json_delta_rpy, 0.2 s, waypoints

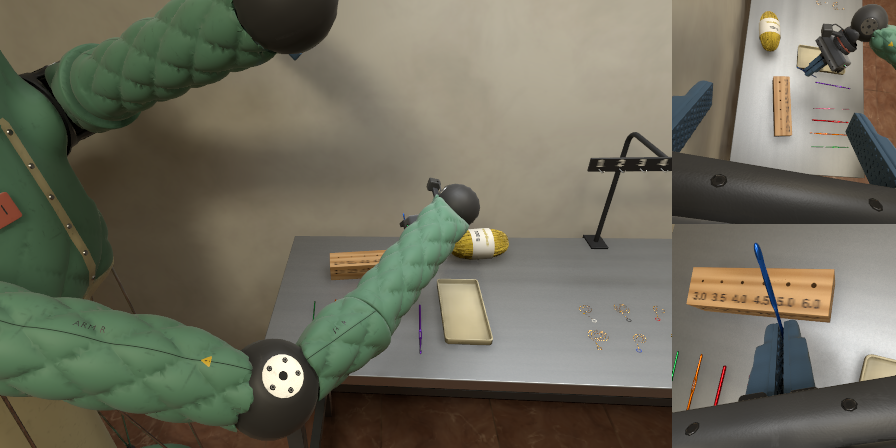R 709 412 143, -42 49 -76, 85 51 -14, 3. L 462 515 559, 68 0 -74, 0 -100 0, 110. Camera 729 -457 757, -18 82 -54, 98 18 -6

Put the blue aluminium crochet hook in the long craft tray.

{"right": {"position": {"x": 22.7, "y": -11.0, "z": -8.7}, "rotation": {"roll": -7.4, "pitch": -4.4, "yaw": -2.5}, "grip": 0.00}, "left": {"position": {"x": -0.2, "y": 0.2, "z": 0.1}, "rotation": {"roll": -0.4, "pitch": 0.3, "yaw": 0.1}}}
